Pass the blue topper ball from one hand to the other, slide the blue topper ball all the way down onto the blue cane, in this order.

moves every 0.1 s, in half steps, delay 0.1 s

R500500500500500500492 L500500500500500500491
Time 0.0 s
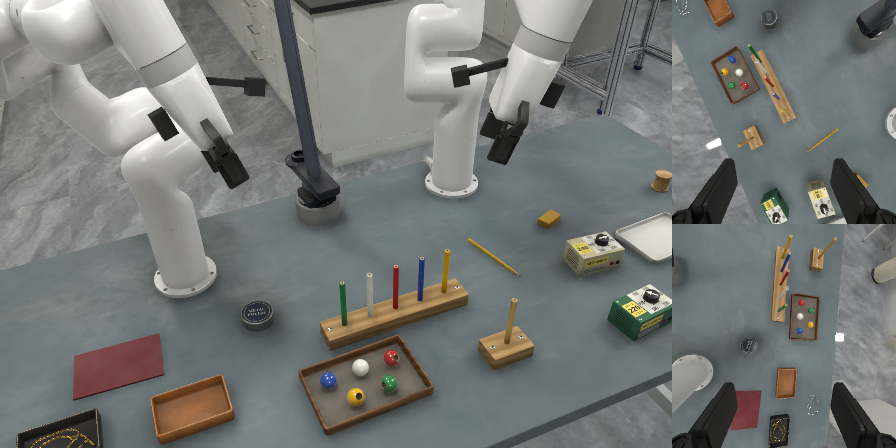C537 R456613429536593489542474413089e359591503 L556621454468594492508511599089e564561566

R504510493502500499500 L497502495499502504500
R509526482506500493483 L495504488498504508483
R517550470512500489500 L491508481497508516500
R524562459515502484481 L487508473496510522478
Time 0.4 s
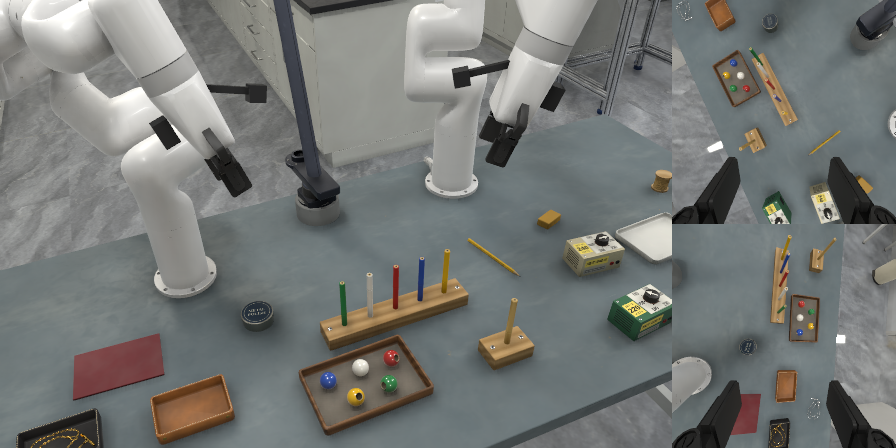C537 R458617426539592493541476412075e359590502 L555621452463593492510513599077e564561563

R530576453520502483500 L484512468497512524500
R534584447520502483489 L481512465497514526485
R536592446518502482500 L481512463497512526500
R536592448516502480487 L482512461495512526486
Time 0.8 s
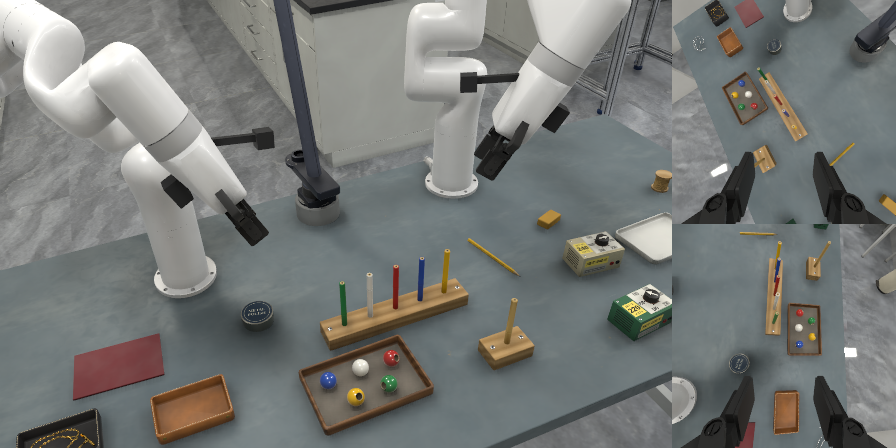C537 R464633416548587504539483409055e362582493 L551624446448585494516517597054e565559554

R537594450518502480500 L480512461495512526500
R537594450518502480487 L481514463497512526500
R539598453518502482500 L481512463497514526500
R538596457516504480500 L481512463495514526500
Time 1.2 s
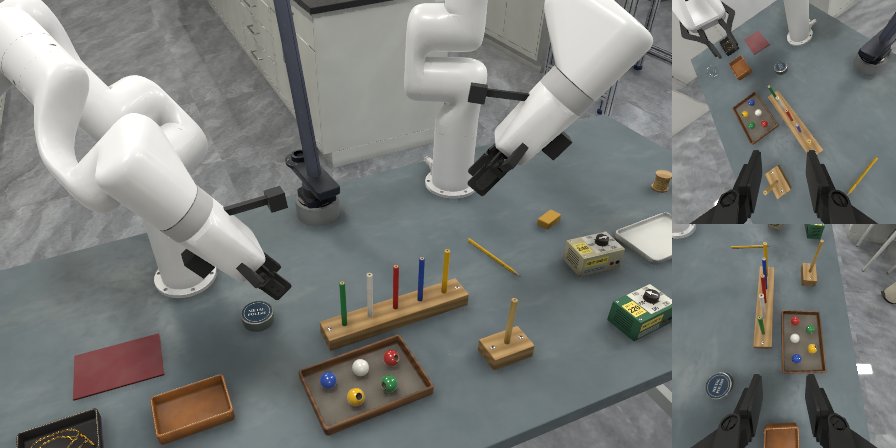C537 R470649408558581514537490408041e367575480 L548626440435576496520522595045e564559545

R538598461516504482500 L484512462495512526500
R537600465518504482500e534502368 L482514461497512526500
R536596471515502484500 L483512464497512526500
R531590480512502487500 L484510468496512528500
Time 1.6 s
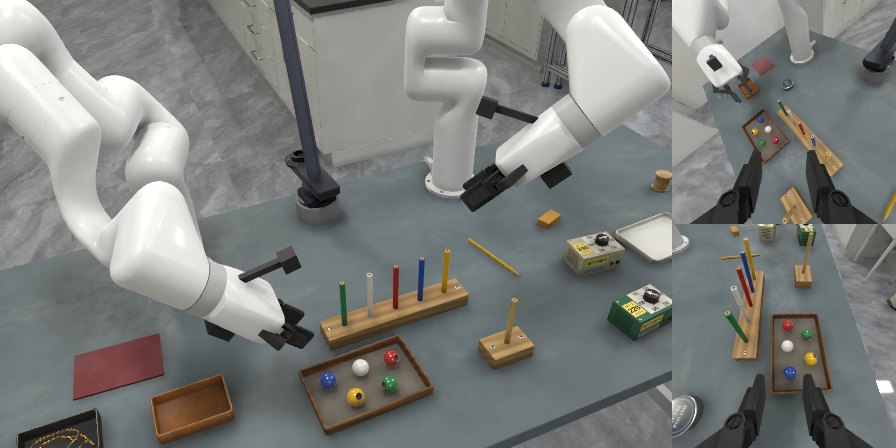C537 R478667401567571523535497406039e375571457 L545628432424564500525529593045e562561532

R528574491507502492500 L488508476495512524500
R522558496 L491508481496510520500
R515538500 L493504488498506514500
R508518500 L498502493500502508500
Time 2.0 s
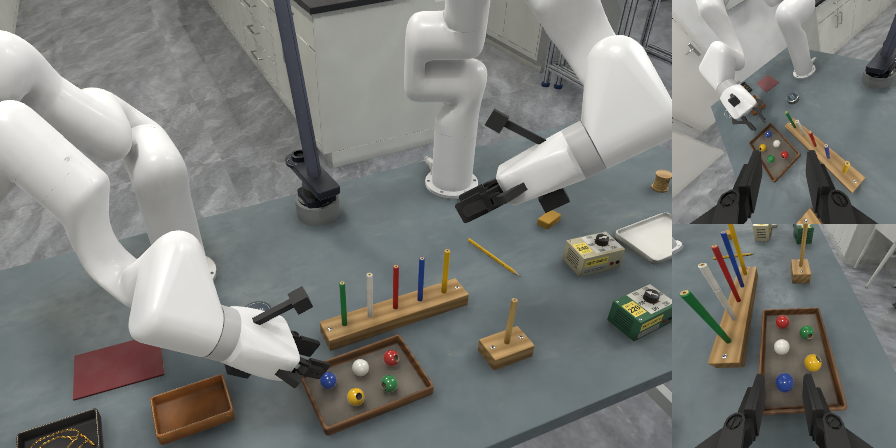C537 R483682400571566526535500406039e377578436 L542630427415552505527535590045e561565519

R502504499500502500500
hold
hold
hold
R502502501
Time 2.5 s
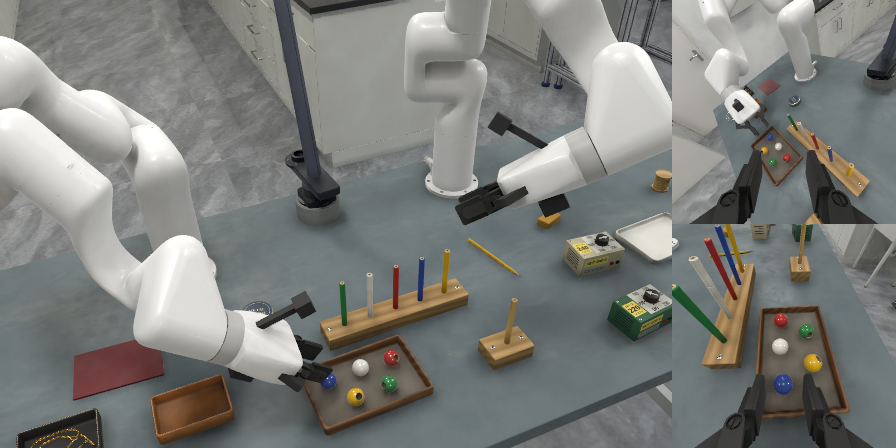C537 R483682399571566525534500406039e377579436 L542630427414551505527536590045e561565518

R503510503
R507520504
R511532505
R515538506499500502500
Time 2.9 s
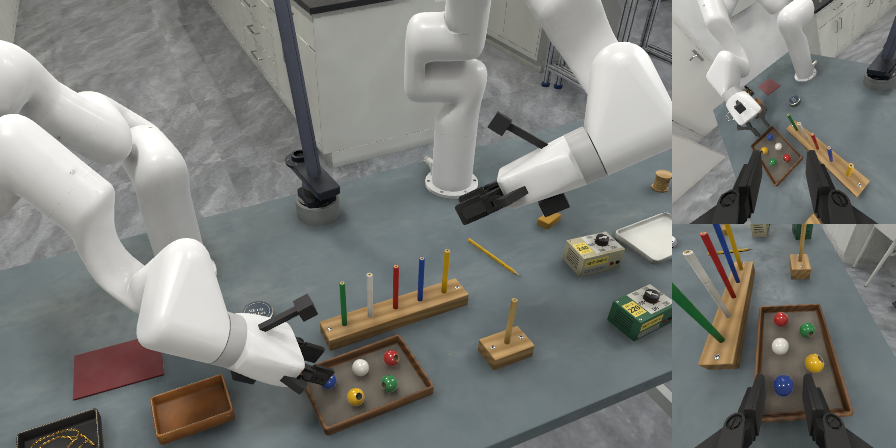C537 R484685400571566525534500406039e378581432 L542630427414551505527536590045e561565518

R515540506
R513538506
R510528503
R506516502
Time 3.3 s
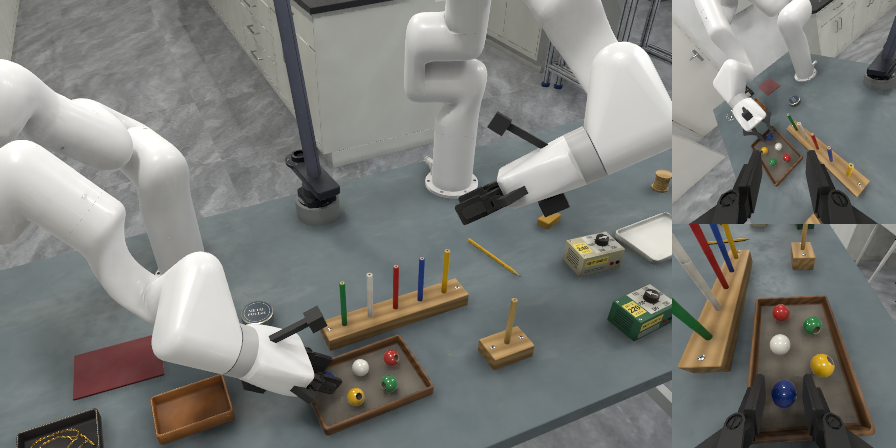C537 R487693401570566526534500406039e380585426 L542630427414551505527536590045e561565518

hold
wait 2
R500500500500500500479
hold
R500502500
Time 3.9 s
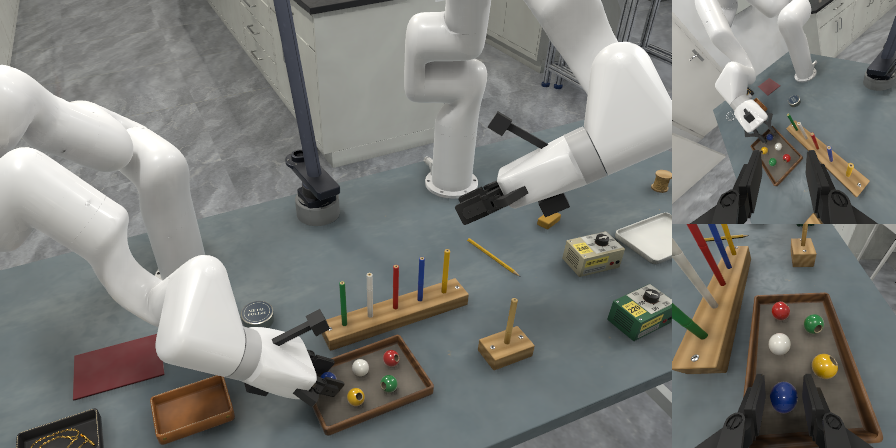C537 R487693401570566525534500406039e380585425 L542630427414551505527536590045e561565518

hold
hold
hold
hold
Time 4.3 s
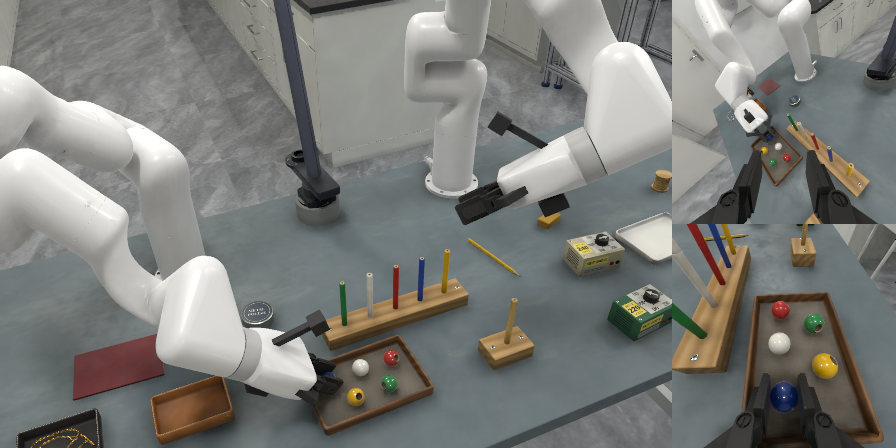C537 R487694401570566525534500406027e380586425 L542630427414551505527536590045e561565518

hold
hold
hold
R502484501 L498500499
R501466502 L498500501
